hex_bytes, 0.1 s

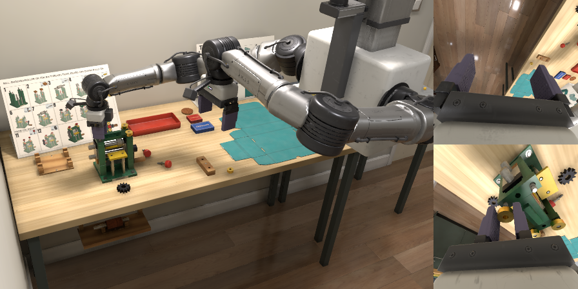R -348 852 1357, 2 100 0, 6 0 100, 25. L 39 580 1039, 0 100 0, -58 0 82, 94. Base. Camera 1043, 4 54 84, 100 -7 0

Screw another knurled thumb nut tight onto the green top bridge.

8057FE81D800800800D61800800800800800800000800800800
